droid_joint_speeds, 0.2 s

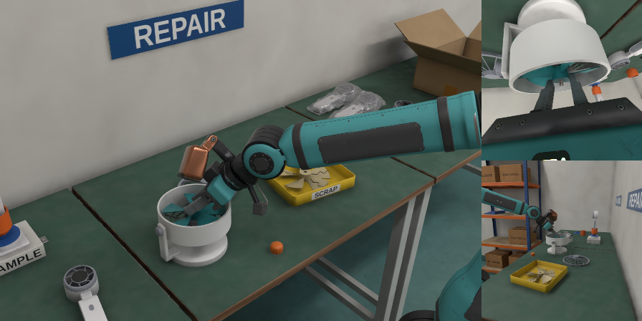R joints -39 -20 129 0 26 0, 476 330 917, 56 44 -71, -62 78 0, 31. Camera -307 732 1559, 71 -47 -52, -56 -83 0

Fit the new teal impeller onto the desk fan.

[0.01, 0.00, 0.01, 0.02, -0.01, -0.03, 0.81]
